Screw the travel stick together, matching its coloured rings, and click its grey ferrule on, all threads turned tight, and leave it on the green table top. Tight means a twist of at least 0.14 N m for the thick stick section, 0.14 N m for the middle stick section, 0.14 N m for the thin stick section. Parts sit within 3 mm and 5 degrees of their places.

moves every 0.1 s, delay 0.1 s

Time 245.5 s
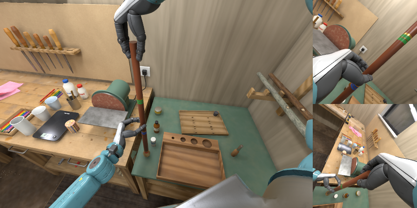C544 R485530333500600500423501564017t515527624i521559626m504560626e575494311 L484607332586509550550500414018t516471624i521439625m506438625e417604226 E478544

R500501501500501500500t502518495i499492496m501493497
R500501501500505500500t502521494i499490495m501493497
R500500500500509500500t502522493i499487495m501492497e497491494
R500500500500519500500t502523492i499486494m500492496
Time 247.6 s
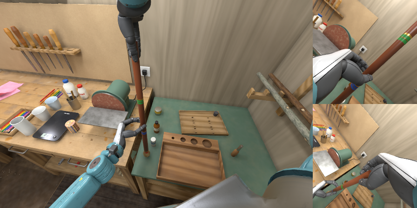C544 R485530333500600500493500600011t511531623i523557625m503559625e561480303 L484607332586509550550500413018t516471624i521439625m506438625e417604226 E478544

R500500501500511500500
R500500501500509500500t511531487
R501500500500506500500
R501500500500504500500
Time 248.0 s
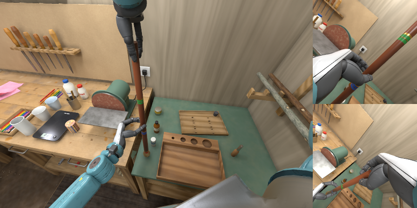C544 R485530333500600500505500600011t511532623i523557625m503559625e557479302 L484607332586509550550500413018t516471624i521439625m506438625e417604226 E478544

R500500500500504500500
R500500501500504500500t513530487i497482491
R500500501500504500500
R500500500500504500500
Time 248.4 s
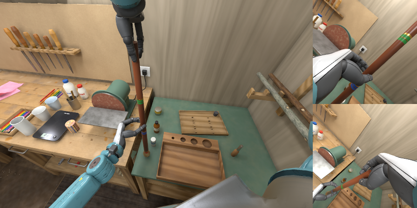C544 R485530333499600500510500600011t512532623i523556624m503558625e556479302 L484607332586509550550500413018t516471624i521439625m506438625e417604226 E478544

R500500500500504499500
R500500500500504499500e495497496
R500500500500504500500t514531487i496481491e496497496
R500499500500504500500e497498497
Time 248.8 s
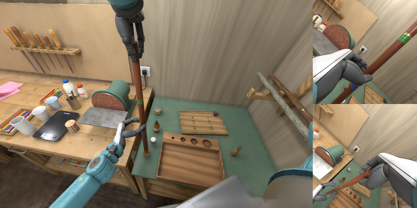C544 R485530333500600500514500599010t512532623i524556624m503558625e555478301 L484607332586509550550500413018t516471624i521439625m506438625e417604226 E478544

R500500501500505500500e496499498
R500500501500507500500e493498498
R500500500500510500500t514530486i494480490
R500500500500511500500
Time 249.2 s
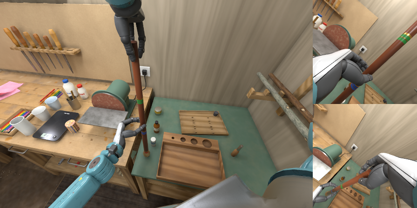C544 R485530333500600500522500597009t516533624i525556624m503558625e553478300 L484607332586509550550500413018t516471624i521439625m506438625e417604226 E478544

R500500500500511500500t506528487m502486493
R500500500500511500500t492518492i497488495m502490496
R500499500499511500500t493520491i497486494m501490496
R500499500499511500500
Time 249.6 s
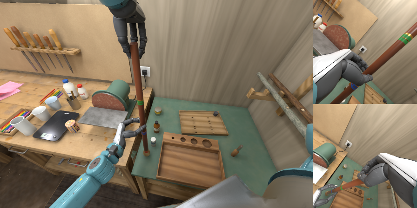C544 R485530333500600500540500592000t524543621i522551623m504555625e547477299 L484607332586509550550500413018t516471624i521439625m506438625e417604226 E478544

R500500500500511500500t495522490i498484493m501488495
R500500499500511500500i496484492
R500500499500511501500t496522489i497483491m501487494
R500501500500511501500t497521489i500481491
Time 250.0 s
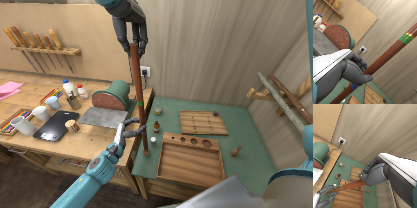C544 R485530333500600500553500585000t523545621i519552624m505549623e544477299 L484607332586509550550500413018t516471624i521439625m506438625e417604226 E478544

R500501500500510500500
R499500500499506500500t497521489 Lt507461482i498525488m499513494
Rt497521489i498479490m501494497
R500500500
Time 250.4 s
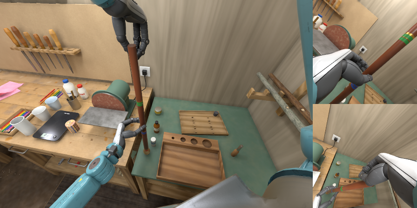C544 R485530333500600500563500578000t522546620i521553625m505546622e541478298 L484607332586509550550500414018t516471624i523440625m505438625e417604226 E478544

Rt497521489
Rt497521490 Lt507461482i497526487
Rt496511495i498488494m499502500
Rt494491501i500505499m500515502
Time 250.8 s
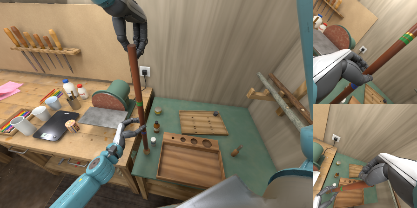C544 R485530333500600500563500578000t522545621i521553625m505546622e541478298 L484607332586509550550500413018t515472624i520439625m505438625e417604226 E478544

Rt493478503i500517500m499521503 Li500525489
Rt494476503i501518501m499522502
Rt496478502
Rt497485500 Li503524489
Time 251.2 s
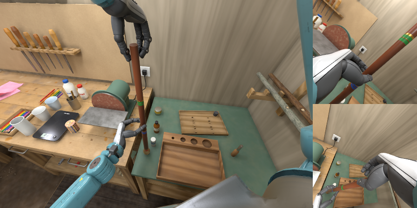C544 R485530333500600500562501578034t515521624i521571626m504570625e541478298 L484607332586509550550501414018t515471624i517439625m505438625e418604226 E478544

Rt499497500
Rt501503500
Rt501505500
Rt501504500
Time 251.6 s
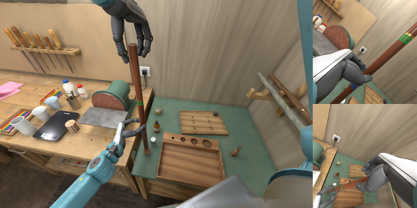C544 R485530333499600500562501578039t515519624i521572626m504572625e541478298 L484607332586509550550501414018t515471624i516439625m505438625e418604226 E478544

hold
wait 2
R500500499t500498500i500502500m500502500
R500500497
R500500496
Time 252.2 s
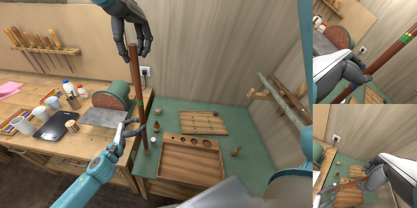C544 R485530332500600500562501578039t515520624i521574626m504574625e541477298 L484607332586509550550501414018t515471624i516439625m505438625e418604226 E478544

R500500496e499497495 Lt506461482
R500500497
R500500498
hold
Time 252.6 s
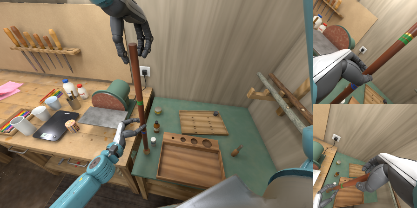C544 R485530331500600500562500578040t515519624i521574626m504574625e541476297 L484606332586509550550501414018t515471624i516439625m505438625e418604226 E478544

hold
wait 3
R500500498503500500500t500505500i500494499m500495500
R501500496505500499500
R501500495504500499500i500495500m500495500
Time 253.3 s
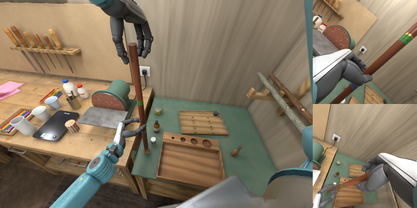C544 R485530331499600501562499578037t515520624i521573625m504573625e541476296 L484606332586509550550500414018t515471624i516439625m505438625e417604226 E478544

R500500497t500503500i500497500m500495500
R500500499t500503500i500497500m500495500
Rt500503500i500496500m500495500 Lt505461482i503525489
Rt500503500i500496500m500495500
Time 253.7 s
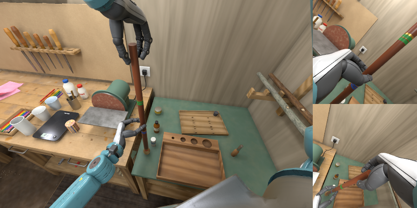C544 R486530329500600505562496578026t515525624i521567625m504566625e541475295 L484606332586509550550500414018t515471624i516439625m505438625e417604226 E478544

Rt500504500i500496500m500495500
Rt500504500i500496500m500495500 Li497523489m499514493
Rt500504500i500496500m500495500
Rt500499500i500496500m501500500
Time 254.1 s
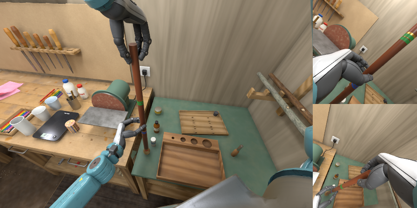C544 R486530329500600505562496578017t515529624i521561625m504560625e541475295 L484607332586509550550500414018t516471624i521439625m504438625e417604226 E478544

Rt500506498i500497499m500498499
Rt501519494i499490496m500494497
Rt503528489i499485493m500491495
Rt502522493i499488495m500493497
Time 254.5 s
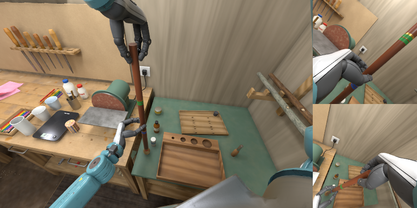C544 R486530329500600505562496578013t516531624i521560625m504559625e541475295 L484606332586509550550500414018t515471624i519439625m503438625e417604226 E478544

R500500500500501500500i499487495m501492497
R500500500500503500500
R500500500500506500500
R500500500500507501500
R500500500500506501500
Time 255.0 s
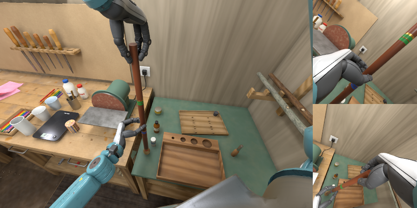C544 R486530329500600505567496574013t515531624i522560625m504559625e539475295 L484606332586509550550500414018t515471624i519439625m503438625e417604226 E478544

R500500500500504500500
Rt503523492i499486495m500491496 Lt503461482i501524489m502513494
Rt504526490i499484494m500490496
Rt505529488i498482493m500489495
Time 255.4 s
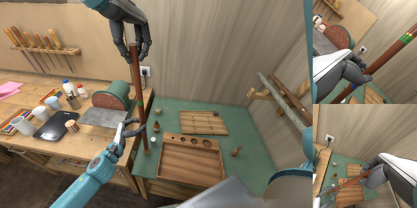C544 R486530329500600505570496571013t514531624i522559625m504559625e538476295 L484606332586509550550500414018t515471624i518439625m503438625e417604226 E478544

Ri498482492 Li504525488
hold
Rt505529488
hold
R500500501500501500500t504523491i497486494m501492496
R500500501500505501500t503520493i497488495
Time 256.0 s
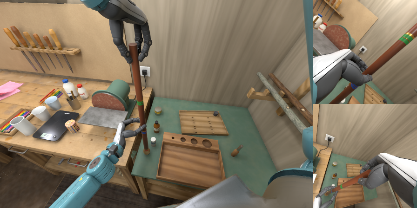C544 R486530329500600505570496571011t515532624i523559625m503558625e538476295 L484606332586509550550500414018t515471624i519439625m504438625e417604226 E478544

R500500501500510501500i497487495
R500500501500512501500t504522492i498486494
R500500500500511500500t506525490i498484493m501490495
R500500500500507500500t507528489i498482493m501489495
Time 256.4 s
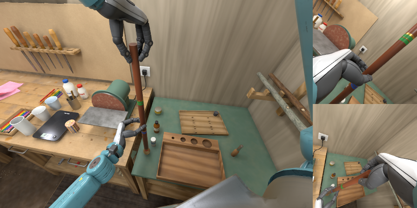C544 R486530329500600505579497561012t513532624i522559625m504559625e536476295 L484606332586509550550500414018t515471624i519439625m504438625e417604226 E478544

Rt508530487i498482492m501488494
hold
hold
hold
R500500500500506500500
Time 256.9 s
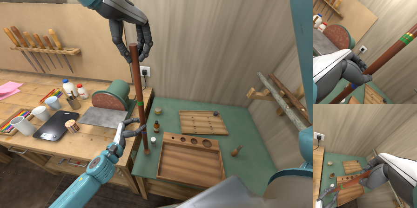C544 R486530329500600505581497558012t512532624i520559625m504559625e535477295 L484606332586509550550500413018t515471624i519439625m504438625e417604226 E478544

R500500500500511501500
R500500500500512501500t511530487
R500500500500511500500
R500500500500508500500
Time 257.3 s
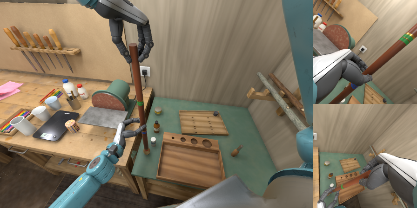C544 R486530329500600505589498545012t511532624i520559625m504560625e532478295 L484606332586509550550500413018t515471624i519439625m505438625e417604226 E478544

hold
hold
hold
Rt513530487
hold
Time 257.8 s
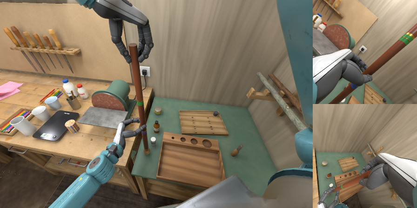C544 R486530329500600505590498543012t511532624i520559625m504560625e531478295 L484606332586509549550500413018t515471624i519439625m505438625e417604226 E478544

Lt503462482i501524489m500514493
hold
Rt511524491i500487495m501490496
Rt504508498i500495499m500497499 Li498522490
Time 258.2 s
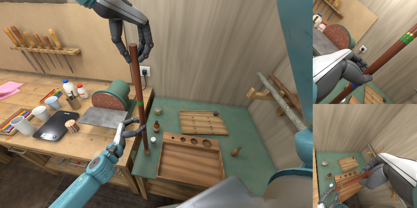C544 R486530329500600505590498543012t512532624i521559625m504560625e531478295 L484607332586509550550499413018t516471624i523439625m504438625e417604226 E478544

Rt500499500i499500500m500501500
Ri499501500m500501500
Rt500499500i499502500m500502500 Li496520491
Rt500499500i500502500m500502500
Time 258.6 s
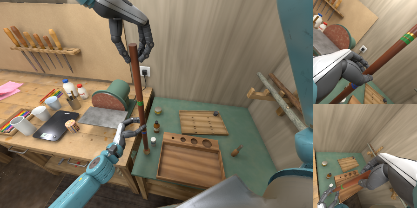C544 R486530329500600505591498542018t511529624i520562625m504562626e531478295 L484607332586509550550499413018t516471624i524439625m504438625e417604226 E478544

Rt501495500i500505500m500506500
Rt502491500i500512500m500510500
Rt503493500i501510500
Ri501505500
hold
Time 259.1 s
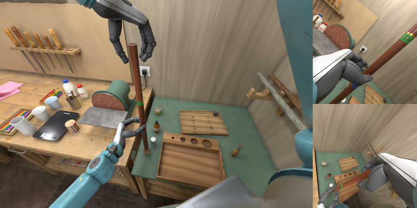C544 R486530329500600505591498542035t514521624i521572625m503572626e531478295 L484607332586509550550499414018t516471624i524439625m504438625e417604226 E478544

Rt501500500
Li496522490
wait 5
R500495500t500497500i500503500m501503499
R501490501
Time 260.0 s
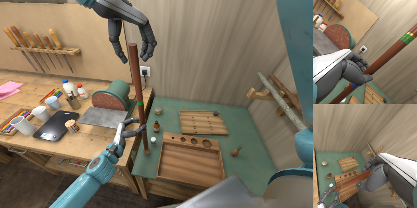C544 R486529329500600505591498542037t515521624i521573625m504573625e531478295 L484607332586509550550499414018t516471624i525439625m504438625e417604226 E478544

R502482501499499500500m500503500e501495494
R505477503499498500500i500501500
R515476508499497500500 Lt503461482
R525480514498495500500
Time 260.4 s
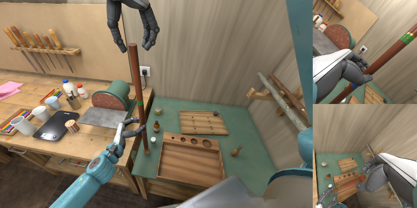C544 R487522330500600504590498544042t515518624i521575625m504576625e532477293 L484607332586509550550499414018t516471624i525439625m504438625e417604226 E478544

R537490521497493500500
R546502525497491499500e545498510
R550513527498492499500e550501510
R551520527499493500500e550506511
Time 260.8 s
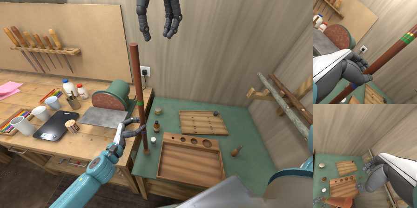C544 R507520340500600500584500554043t515518624i521575625m504576625e551475297 L484607332586509550550499414018t516471624i525439625m504438625e417604226 E478544

R550525526500493500500e550511511 L500501501
R549527526500493500500e548514509
R549527526500494500500e546517507 L500501502
R549527526500494500500e546524509 L500501503
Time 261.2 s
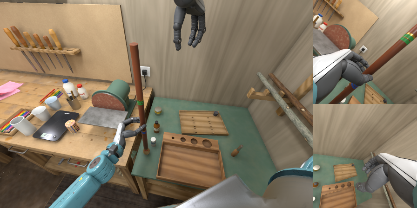C544 R525530350500600499579501562043t515518624i521575625m504576625e568479300 L484607332586509550550499414018t516471624i525439625m504438625e417604226 E478544

R550528526500494500500e546530510 L500501504
R550528527500494500500e545535508 L500501505
R549528526501494499500e542538505 L500501505t503461482i495523490
R548529525501495499500e539541503 L500501505
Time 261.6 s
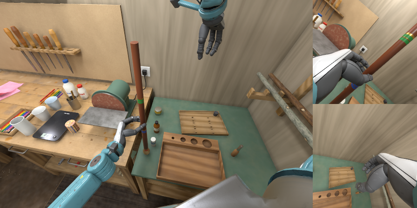C544 R549543362500600499572501569043t515518624i521575625m504576625e592495304 L484607334586509550550499414018t517471624i525439625m504438625e417604228 E478544

R545533524500495500500e535541501 L500501504
R541537522500495500500e530541499 L500500503
R537543519501496500500e525542498 L500500503
R533548517501497500500e520541498
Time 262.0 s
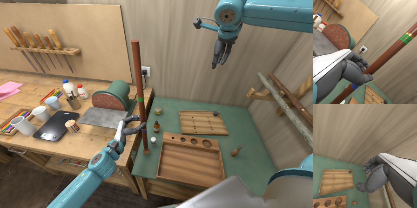C544 R567559372500600499567501574043t515518624i521575625m504576625e605513304 L484607336586509550550499414018t517471624i525439625m504438625e418603229 E478544

R530551516500497500500
R529552515500497500500 Li495524489
R529553515501497500500
R528553515501497500500
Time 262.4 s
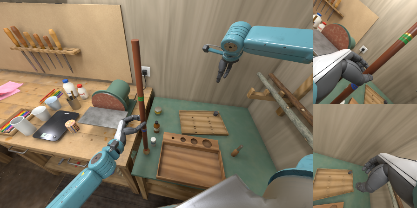C544 R578578378500600499564501577043t515518624i521575625m504576625e609523303 L484607336586509550550499414018t517471624i522439625m504438625e418603229 E478544

R525552514500497500500e503521501
R521548512e501519502
R515540508501499500500
R509531506501499500500 L500502500
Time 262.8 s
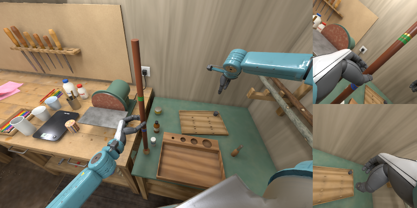C544 R589601383500600499561501579043t515518624i521575625m504576625e611533303 L484607336586509550550500414018t516471624i520439625m503438625e418603229 E478544

R504521503
R501512501
hold
R500501500
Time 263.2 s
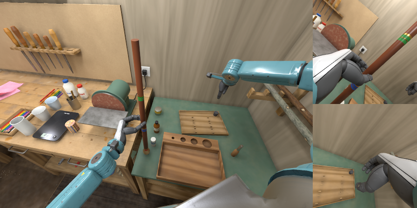C544 R590607384500600499561500580043t515518624i521575625m504576625e610534304 L484607336586509550550500414018t516471624i520439625m503438625e418603229 E478544

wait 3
R500502500
R500505500e502509499 Le497503501
R500507501e502515498 L500501500
R500508500e502516498 Le493506504
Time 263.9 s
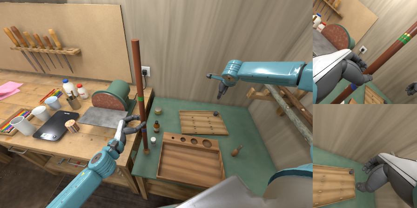C544 R590608384500600500561500580043t515518624i521575625m504576625e610535304 L484606336586509550550500414018t516471624i520439625m503438625e418603230 E478544

R500509501e502515498 Le493506504
R500512500e502517499 Lt502462482e492507505
R500514500e502519499 Le491508507
R500516500e502520499 Le490509508
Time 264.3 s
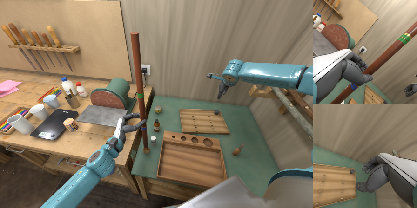C544 R591608383500600499561500580043t515518624i521575625m504576625e611539303 L484601335586509550550500414018t516471624i520439625m503438625e414602232 E478544

R500517501e502521499 Le489510508
R500518501e502523499 Le489511509
R500519500e502524499 Le489512510
R500521500e502524499 Le490512510
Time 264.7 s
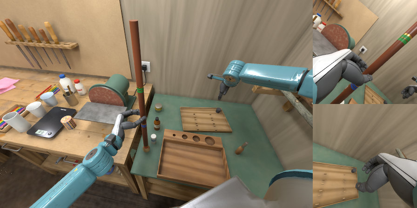C544 R591608382500600500561500579043t515518624i521575625m504576625e612540302 L485594334586509550550500414018t516471624i520439625m503438625e411599233 E478544

R500522500e501524500 Le491512510
R500522500e501524500 Le491512510
R500523500e501524500 Le492513511
R500523501e501525500 Le492513511
